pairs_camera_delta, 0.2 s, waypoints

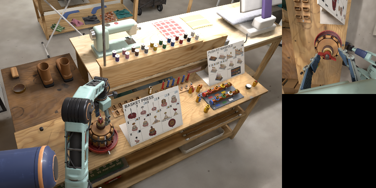R -225 141 1390, -9 69 72, 73 54 -43, 74. Base. Camera 1378, 8 -69 -72

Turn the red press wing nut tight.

position x=-10 y=+1 z=+2 rotation rx=+0.4 ry=+0.2 rz=+0.0 grip=-18 | base forward=+0 left=+0 turn_left=+0.0
